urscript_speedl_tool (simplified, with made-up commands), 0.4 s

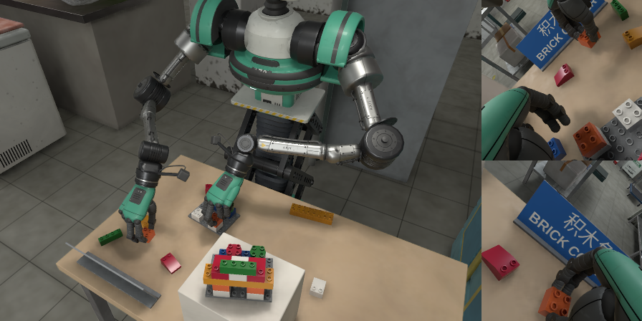R -259 753 626, 0 100 -1, -43 0 -90, 25, tips 15 27 124, 24 67 125, 7 68 125, -10 43 56, -22 41 51. L -63 739 676, 1 100 -1, 66 0 75, 42, tips 15 -18 124, 24 -75 125, 6 -75 125, -10 -41 61, -22 -40 56. Base. Camera 812, 0 63 78, 100 0 0

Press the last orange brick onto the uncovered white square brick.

right: speedl(in_tool([0.102, -0.204, -0.035, 0.00, 0.03, 0.27]), a=5)
right: rq_move(227)
right: set_thumb([0.000, 0.000, 0.000])
right: set_index([0.000, 0.000, 0.000])
right: set_middle([0.000, 0.000, 0.000])
right: set_ring([0.000, 0.000, 0.000])
right: set_little([0.000, 0.000, 0.000])
left: speedl(in_tool([-0.253, 0.025, -0.004, -0.02, 0.03, 1.02]), a=5)
left: rq_move(138)
left: set_thumb([0.000, 0.000, 0.000])
left: set_index([0.000, 0.000, 0.000])
left: set_middle([0.000, 0.000, 0.000])
left: set_ring([0.000, 0.000, 0.003])
left: set_little([-0.001, 0.000, 0.003])
set_base([0.000, 0.000, 0.000])
